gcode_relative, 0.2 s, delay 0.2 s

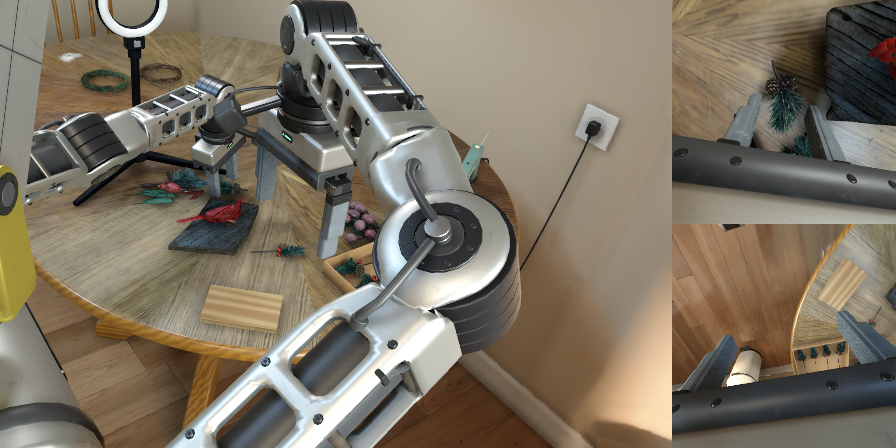R 401 50 300, 0 0 -100, 0 100 0, 110. L 597 517 22, 20 10 -98, -88 -42 -22, 49. Camera 33 -388 700, 58 58 -57, 77 -62 15

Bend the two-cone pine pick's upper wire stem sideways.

T1 G91 G1 X3.2 Y12.3 Z-9.0 A3.2 B-0.8 C-0.5 S70.0
T2 G91 G1 X-0.7 Y-0.6 Z12.8 A0.0 B0.0 C0.0 S31.9
